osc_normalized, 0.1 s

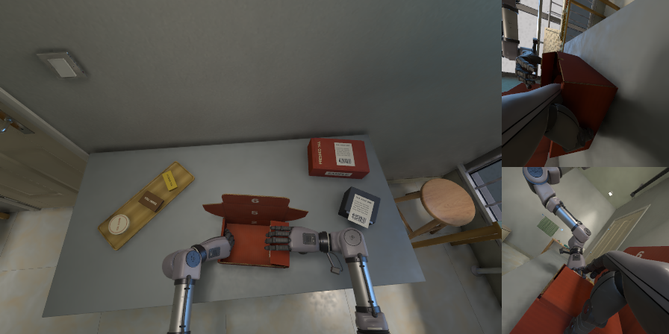R 319 -99 107, 4 61 -79, 6 79 61, 95, tips 15 -9 124, 25 100 126, 5 101 125, -16 101 122, -39 98 105. L 357 106 25, 62 -6 -78, 12 99 1, 4, tips 14 -36 123, 21 -56 123, 5 -55 125, -11 -55 121, -30 -55 109. Base. Head 0 63. Camera 223 0 905, 45 0 -89, 0 -100 0

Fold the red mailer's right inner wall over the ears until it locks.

[-0.001, 0.004, 0.001, 0.000, 0.000, 0.000, -0.90, 0.000, 0.000, 0.000, 0.000, 0.000, 0.000, 0.000, 0.000, 0.000, 0.000, 0.000, 0.000, 0.000, 0.000, 0.000, 0.000, 0.000, 0.000, 0.000, 0.000, 0.000, 1.00, 0.000, 0.000, 0.000, 0.000, 0.000, 0.000, 0.000, 0.000, 0.000, 0.000, 0.000, 0.000, 0.000, 0.000, 0.000, 0.000, 0.000, 0.000, 0.000, 0.000]
